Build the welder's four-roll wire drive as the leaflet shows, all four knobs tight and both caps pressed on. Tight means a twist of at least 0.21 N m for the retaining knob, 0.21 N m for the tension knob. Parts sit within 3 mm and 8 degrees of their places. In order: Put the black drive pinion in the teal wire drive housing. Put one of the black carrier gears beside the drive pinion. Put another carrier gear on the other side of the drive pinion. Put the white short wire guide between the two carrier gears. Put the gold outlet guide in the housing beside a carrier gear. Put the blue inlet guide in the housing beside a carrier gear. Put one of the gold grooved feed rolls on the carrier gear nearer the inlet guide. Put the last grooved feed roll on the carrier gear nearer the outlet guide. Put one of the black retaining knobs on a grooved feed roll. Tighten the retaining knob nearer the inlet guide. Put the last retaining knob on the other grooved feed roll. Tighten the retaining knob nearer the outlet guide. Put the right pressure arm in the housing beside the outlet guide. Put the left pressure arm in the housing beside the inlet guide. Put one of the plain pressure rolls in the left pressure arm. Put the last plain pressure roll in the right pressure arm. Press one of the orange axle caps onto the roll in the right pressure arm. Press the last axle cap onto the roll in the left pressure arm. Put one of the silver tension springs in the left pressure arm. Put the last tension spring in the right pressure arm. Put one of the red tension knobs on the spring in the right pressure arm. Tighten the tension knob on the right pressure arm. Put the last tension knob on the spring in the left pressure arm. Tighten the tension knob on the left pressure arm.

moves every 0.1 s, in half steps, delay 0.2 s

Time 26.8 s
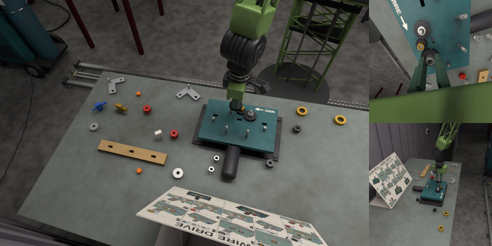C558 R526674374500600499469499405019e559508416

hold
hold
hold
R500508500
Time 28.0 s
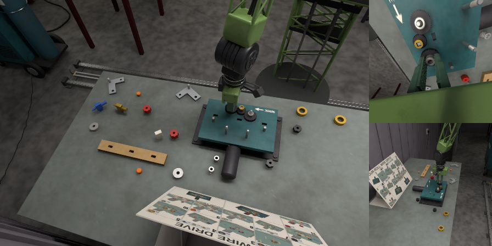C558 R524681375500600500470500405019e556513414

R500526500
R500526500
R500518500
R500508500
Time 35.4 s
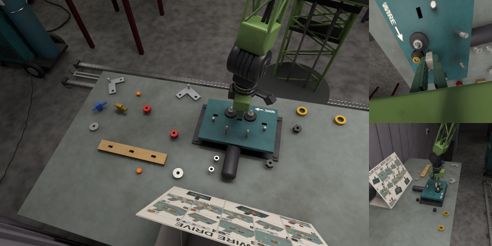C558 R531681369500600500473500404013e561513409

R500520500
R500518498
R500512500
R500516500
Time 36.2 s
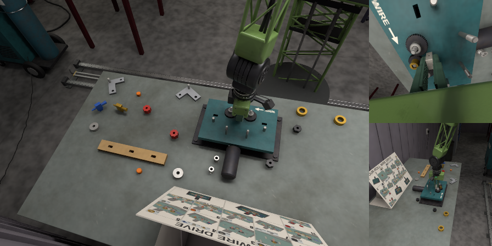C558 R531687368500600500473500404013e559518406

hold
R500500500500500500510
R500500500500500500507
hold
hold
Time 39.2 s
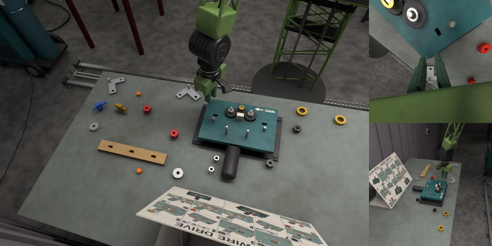C558 R505681387500600500437500422020e537513423

B513453513
B515449514
B516445515
B515441516
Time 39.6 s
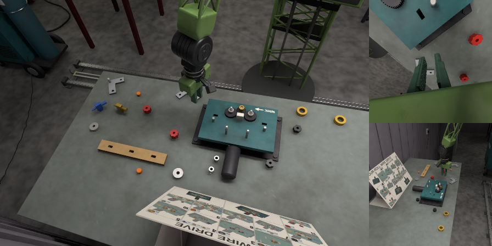C558 R491681387500600500440500420020e521513425

B515438516
B516436517
B515435517
B513434517
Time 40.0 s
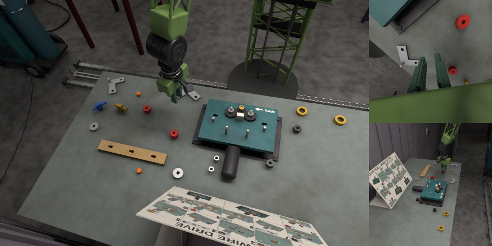C558 R472681388500600500444500417020e500513427

B513435517
B512436518
B510438517
B510440516
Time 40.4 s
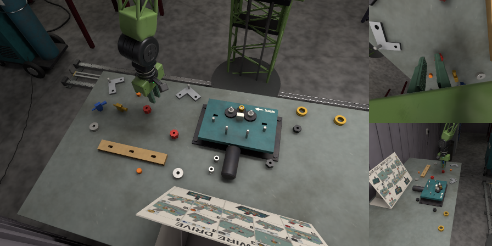C558 R452681389500600500449500414020e478514430

B508443515
B506448514
B506453512
B505458511
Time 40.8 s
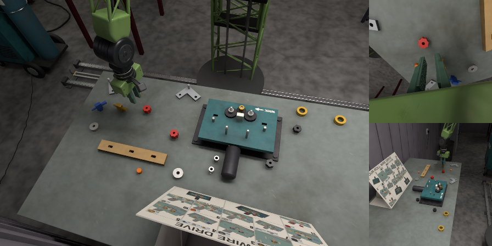C558 R435681391500600500453500412020e460513433

B503463510
B503469508
B502476506
B501483504
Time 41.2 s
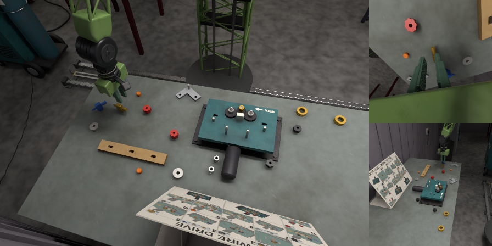C558 R423681393500600500456500410020e447513435

B501491502
hold
hold
hold
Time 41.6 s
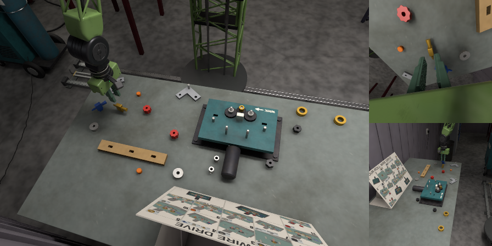C558 R418681393500600500457500410020e444514436

hold
hold
hold
R495520503500500500510
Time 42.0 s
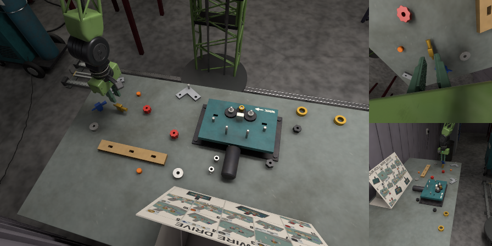C558 R419681393500600500457500410020e444513436

R491538505500502500500
R494538503
R498526502
R500512502
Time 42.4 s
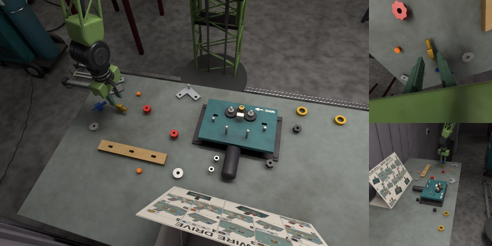C558 R417687394500600500456500410030e441518434

hold
hold
hold
R500510500
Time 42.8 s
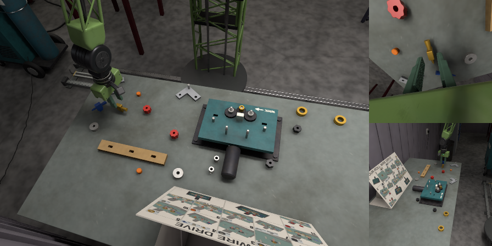C558 R417689394500600500456500410030e441519433

R500520500
R498532498
R498536498
R500530500
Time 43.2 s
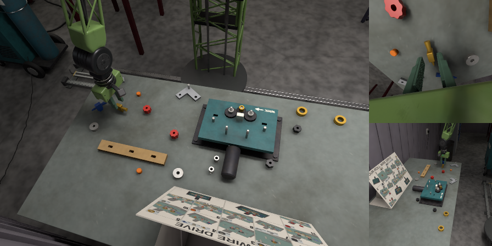C558 R417693394500600500456500410030e440523431

R502520502
hold
hold
hold
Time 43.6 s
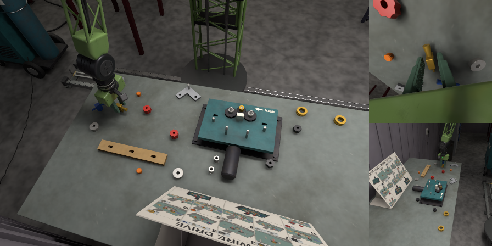C558 R418698394500600500456500410030e438526430

hold
R500500500500500500477
hold
hold
hold
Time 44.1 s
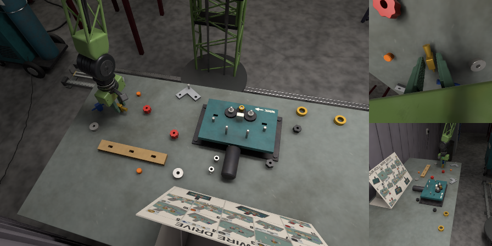C558 R418698394500600500456500410015e439526430

hold
hold
hold
hold
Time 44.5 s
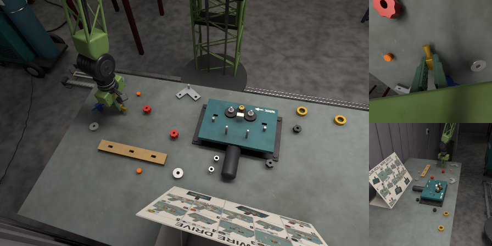C558 R418698394500600500456500410013e439526430

R502474498500510500500
R508446497502524500500
R529424494502542500500
R550418489500560500500
R566434487500566500500
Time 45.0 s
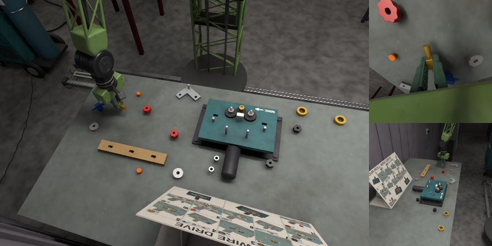C558 R419690394500600500445500417013e443518433

R573458486500566500500
R573480482500566500500
R573490484500568500500
R571494486500568500500
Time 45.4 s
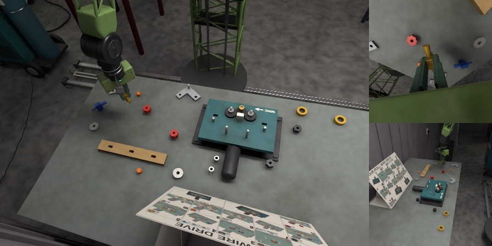C558 R434677390500600500411500454013e457509433

R567498485500566500500
R567498485500566498500
R567498485500566498500
R564500487500566500500
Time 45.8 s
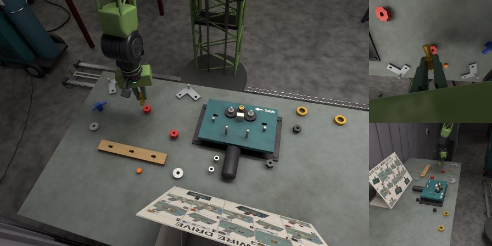C558 R449676387499600500400499504013e468507430

R564500487500568500500
R564500487500568500500
R565500485500566500500
R567500485500566500500
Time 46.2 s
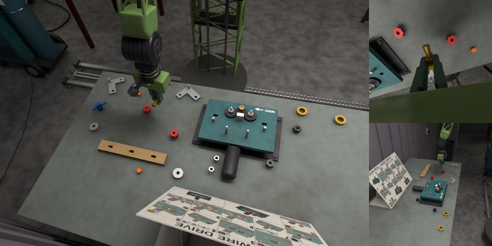C558 R464676384500600500416500554013e478507427

R569500485500566500500
R571500484500566500500
R575500484498568500500
R579500483498566500500
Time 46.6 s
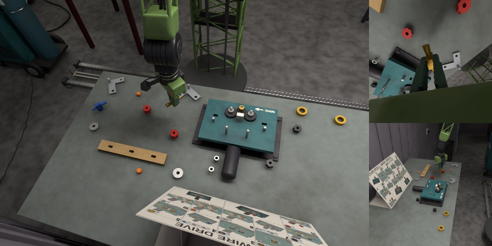C558 R479676381500600501453499588013e490507424

R583500481500564500500
R583504481500558500500
R581508483500548500500
R566512487500536498500
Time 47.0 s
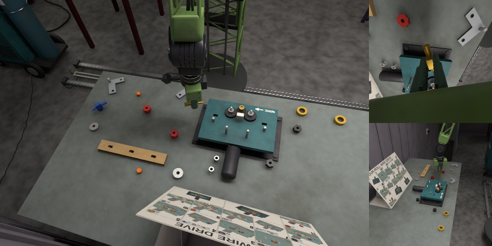C558 R497677377499600500502500600013e504508422

R546518490500524498500
R523516495500512500500
R508510499
R502504500498502500500
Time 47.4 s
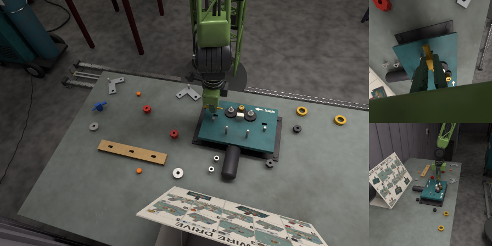C558 R510680374500600501526499597013e512511419

R500502500
R500500500500500500500
hold
hold
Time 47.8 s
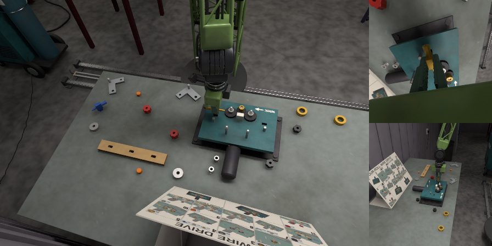C558 R511681374500600500527500596013e512511418

R500504500
R500512502
R500516502
R500512502
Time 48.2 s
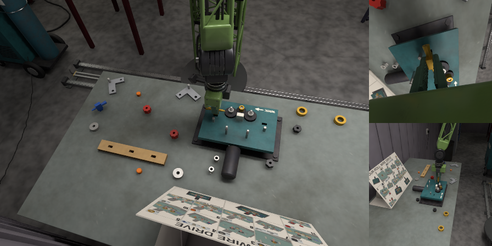C558 R511683374500600500527500596013e512512418

R500512502
R500518500
R500516500
hold
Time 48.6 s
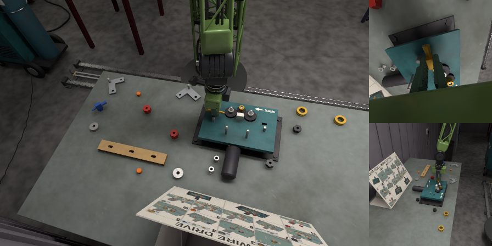C558 R511686374500600500527500596013e512515416

hold
hold
R500502500500500500510
R500500500500500500505
hold
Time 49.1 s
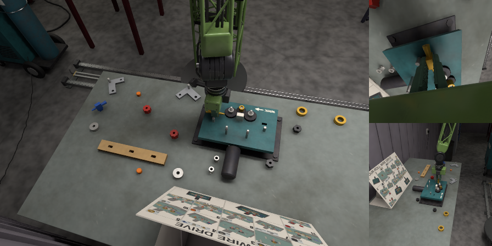C558 R511687374500600500527500596013e512516415

hold
hold
hold
R500496500
R500484500
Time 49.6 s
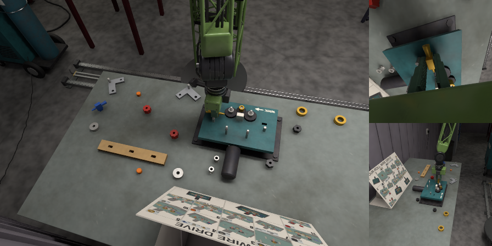C558 R511687374500600500527500596018e512516415

R500476500
R500484500
hold
hold
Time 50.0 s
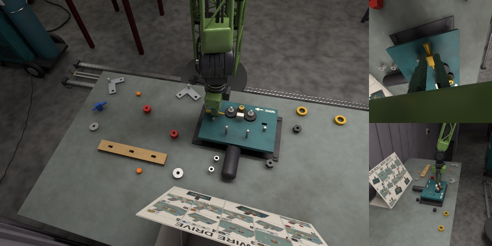C558 R511683374500600500527500596018e512513417

hold
R500496500500500500512
R494492501
R471484506500496500500
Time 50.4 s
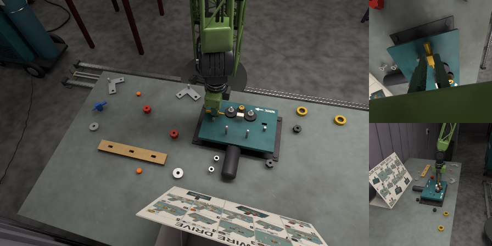C558 R511683374500600500527500596022e512513417

R442478510500492500500
R413482516500486500500
R392490521500480500500
R384496522500478500500
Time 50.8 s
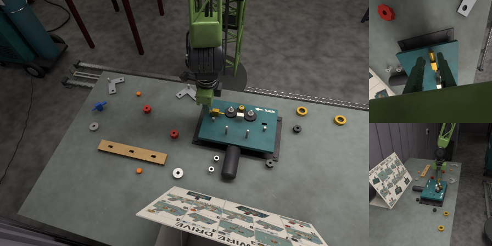C558 R499679377500600500521500598030e503509420

R384498522500474500500
R384498520500472500500
R384500520500470500500
R384500522500468500500
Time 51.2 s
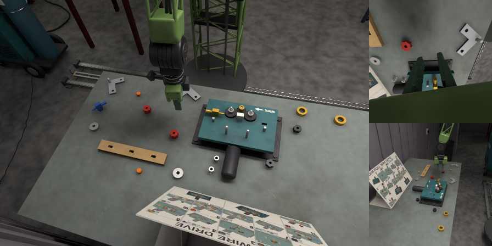C558 R473679381500600500501500600030e483508424

R384500522500468500500
R384500522500468500500
R384502522500468502500
R384502522500468502500
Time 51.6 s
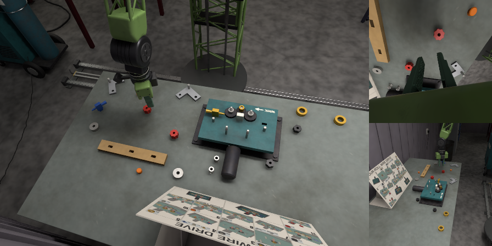C558 R446678386501600500476500597030e463510430

R384500522500468500500
R384500522500470500500
R386504522500474502500
R394510521500478502500
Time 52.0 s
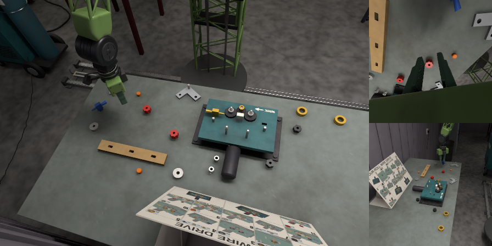C558 R420679391501600500453501588030e446512436

R402516519500482500500
R423526513500488500500
R446534511500492502500
R471532506500494502500
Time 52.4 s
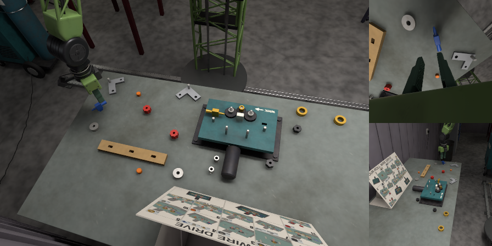C558 R399682395501600500441501581030e431518441

R488524502
R496514499
hold
hold
